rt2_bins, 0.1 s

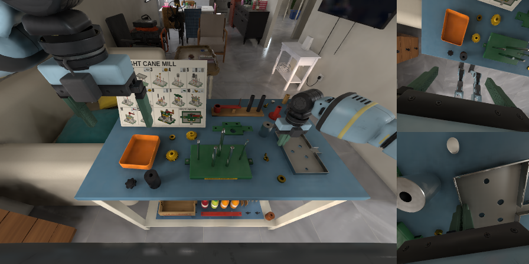R 562 -362 20, -8 1 -100, 1 -100 -1, 3. L 398 164 308, 0 0 -100, 0 -100 0, 110. Base. Head 0 48. Camera 184 0 510, 67 0 -74, 0 -100 0

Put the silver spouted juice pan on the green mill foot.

0 128 128 130 128 128 128 254 128 128 128 128 128 128 0 128 128 128 128 128
